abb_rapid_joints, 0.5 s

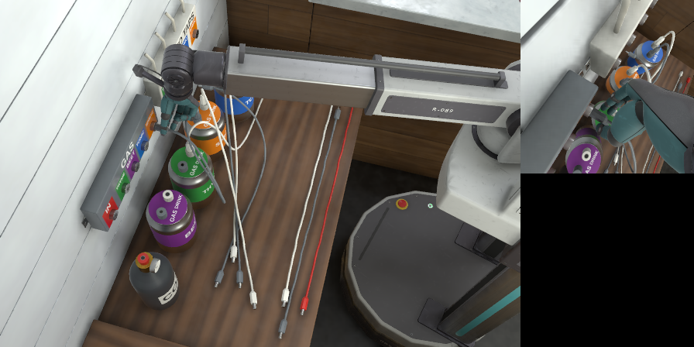R joints -29 96 291 -4 -88 109, 764 409 1063, 2 59 -81, 24 -79 -57, 25, tips 15 28 122, 24 68 123, 6 68 123, -9 31 76, -18 31 68. Torso joints 708. Base. Camera 177 926 2155, 26 -42 -87, -85 -53 0
MoveAbsJ [-29.2,95.8,290.7,-4.5,-87.7,108.8], vmax, fine, tool0;
g_MoveTo 25.0;
Set_thumb [14.8,28.0,122.2];
Set_index [23.5,67.8,123.5];
Set_middle [6.3,68.2,122.9];
Set_ring [-8.6,30.8,76.2];
Set_little [-17.6,31.4,67.8];
Set_torso [708.5];
Set_base [0.0,0.0,0.0];

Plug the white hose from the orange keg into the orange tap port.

MoveAbsJ [-29.0,96.0,285.3,-4.5,-87.5,108.7], vmax, fine, tool0;
g_MoveTo 26.9;
Set_thumb [15.4,25.8,122.1];
Set_index [23.4,68.4,123.1];
Set_middle [6.3,68.8,122.8];
Set_ring [-8.6,30.8,78.2];
Set_little [-17.7,32.5,70.9];
Set_base [0.1,0.0,0.0];
